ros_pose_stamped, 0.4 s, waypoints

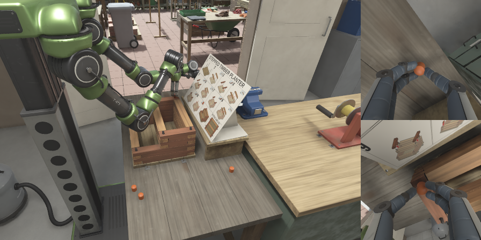R 484 152 1019, -2 -1 -100, -39 -92 2, 17, tips 0 -17 144, 12 17 146, -12 17 146. L 693 333 845, 0 0 -100, 71 -71 0, 10, tips 0 13 144, 12 -15 146, -12 -12 146. Base. Camera 231 -921 1626, 21 78 -59, 97 -25 1
right_pose: {position: {x: 0.4837, y: 0.1518, z: 1.0190}, orientation: {x: 0.980, y: -0.197, z: -0.008, w: 0.008}}
right_gripper: {position: 0.0169}
right_thumb: {thumb_x: 0.0000, thumb_y: -0.0171, thumb_z: 0.1443}
right_index: {index_x: 0.0115, index_y: 0.0173, index_z: 0.1460}
right_middle: {middle_x: -0.0115, middle_y: 0.0165, middle_z: 0.1460}
left_pose: {position: {x: 0.6933, y: 0.3332, z: 0.8450}, orientation: {x: 0.924, y: 0.382, z: -0.001, w: 0.002}}
left_gripper: {position: 0.0097}
left_thumb: {thumb_x: 0.0000, thumb_y: 0.0133, thumb_z: 0.1438}
left_index: {index_x: 0.0115, index_y: -0.0155, index_z: 0.1460}
left_middle: {middle_x: -0.0115, middle_y: -0.0117, middle_z: 0.1461}
base: {forward: 0.0000, left: 0.0000, turn_left: 0.000}

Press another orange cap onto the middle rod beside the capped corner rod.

right_pose: {position: {x: 0.4836, y: 0.1514, z: 1.0220}, orientation: {x: 0.980, y: -0.197, z: -0.002, w: 0.004}}
right_gripper: {position: 0.0350}
right_thumb: {thumb_x: 0.0000, thumb_y: -0.0265, thumb_z: 0.1445}
right_index: {index_x: 0.0115, index_y: 0.0264, index_z: 0.1462}
right_middle: {middle_x: -0.0115, middle_y: 0.0255, middle_z: 0.1470}
left_pose: {position: {x: 0.6939, y: 0.3335, z: 0.8475}, orientation: {x: 0.925, y: 0.380, z: 0.001, w: 0.003}}
left_gripper: {position: 0.0000}
left_thumb: {thumb_x: 0.0000, thumb_y: -0.0063, thumb_z: 0.1341}
left_index: {index_x: 0.0115, index_y: 0.0034, index_z: 0.1381}
left_middle: {middle_x: -0.0115, middle_y: 0.0060, middle_z: 0.1382}
base: {forward: 0.0002, left: 0.0001, turn_left: 0.000}
